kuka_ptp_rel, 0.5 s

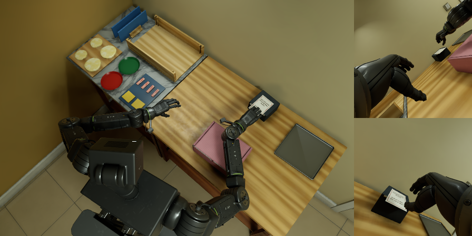R joints 34 22 -44 77 -38 -50 89, 696 -198 137, 68 -10 -73, 67 -32 67, 29, tips 12 18 104, 17 60 105, 4 60 105, -10 62 102, -23 63 92. L joints 19 58 -49 119 -12 -21 68, 505 147 161, 53 -33 -78, -68 39 -62, 73, tips 12 3 105, 18 -82 105, 3 -82 105, -10 -82 102, -22 -79 90. Torso joints 810. Base. Camera 11 -268 1382, 34 28 -90, 51 -86 -7

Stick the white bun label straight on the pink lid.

R: PTP_REL {A1 2.35, A2 -3.36, A3 -1.40, A4 -9.33, A5 -4.17, A6 2.75, A7 0.91}
R: GRIP(29.3)
L: PTP_REL {A1 -0.08, A2 0.03, A3 0.05, A4 0.10, A5 -0.06, A6 -0.05, A7 0.02}
L: GRIP(72.5)
